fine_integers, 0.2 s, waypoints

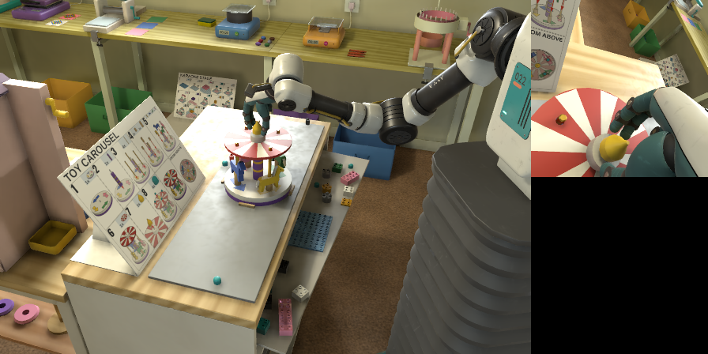R 468 -478 1007, -1 0 -100, 51 -86 0, 35, tips 15 22 124, 24 72 125, 6 71 125, -10 40 65, -22 39 60. Base. Camera 601 655 1652, -11 -81 -58, -99 13 0
46837,-47816,100741,30288,8266,-108,3471,1518,2184,12400,2377,7187,12538,650,7124,12492,-989,4027,6459,-2151,3897,5954,0,0,0

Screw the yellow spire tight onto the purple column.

46839,-47793,100783,27561,15130,23,3568,1504,2199,12399,2389,7218,12549,652,7117,12495,-992,4035,6542,-2093,3899,5918,-30,-35,8
